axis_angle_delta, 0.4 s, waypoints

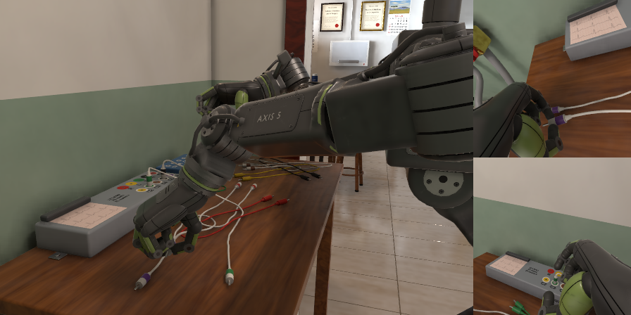R 458 88 203, 27 58 -77, 93 6 37, 22, tips 16 21 106, 17 73 107, 6 43 75, -10 40 66, -21 39 59. L 409 394 41, -1 -15 -99, -90 -43 7, 1, tips 18 -35 106, 19 -56 108, 6 -45 62, -10 -43 56, -22 -42 51. Base. Camera 133 888 333, 31 -92 -23, -95 -32 1

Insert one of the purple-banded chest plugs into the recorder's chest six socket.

right position: 0.0 0.0 0.0; thumb: 0.0 0.0 0.0; index: 0.0 0.0 0.0; middle: 0.0 0.0 0.0; ring: 0.0 0.0 0.0; little: 0.0 0.0 0.0
left position: 2.3 -8.8 4.6; rotation: -0.66 0.37 -0.65 24.8; gripper: 0.0; thumb: 0.0 -0.9 -0.4; index: 0.2 1.0 -0.5; middle: 0.0 0.0 0.0; ring: 0.0 0.1 0.0; little: 0.0 0.0 0.0
base: 0.0 0.0 0.0
